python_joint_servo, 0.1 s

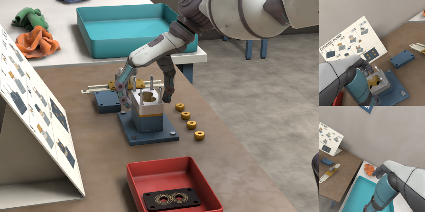R joints 29 106 -4 127 85 -58 42, 545 -429 444, 0 0 -100, 100 0 0, 119, tips 21 -14 152, 30 130 154, 6 130 155. L joints 88 47 -96 109 32 -69 85, 705 162 85, 3 0 -100, -99 -13 -3, 78, tips 21 -9 153, 34 -107 155, 9 -107 155. Torso joints 523. Camera 837 1342 585, -12 -91 -40, -99 13 1
right.servo_j([0.513, 1.853, -0.066, 2.218, 1.477, -1.016, 0.727])
right.gripper.move(0.119)
right.move_thumb(0.021, -0.014, 0.152)
right.move_index(0.030, 0.130, 0.154)
right.move_middle(0.006, 0.130, 0.155)
left.servo_j([1.533, 0.825, -1.668, 1.907, 0.551, -1.196, 1.481])
left.gripper.move(0.078)
left.move_thumb(0.021, -0.009, 0.153)
left.move_index(0.034, -0.107, 0.155)
left.move_middle(0.009, -0.107, 0.155)
torso.move(0.523)

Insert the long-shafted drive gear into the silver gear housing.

left.servo_j([1.537, 0.826, -1.666, 1.910, 0.555, -1.199, 1.479])
left.gripper.move(0.077)
left.move_index(0.034, -0.106, 0.155)
left.move_middle(0.009, -0.106, 0.155)
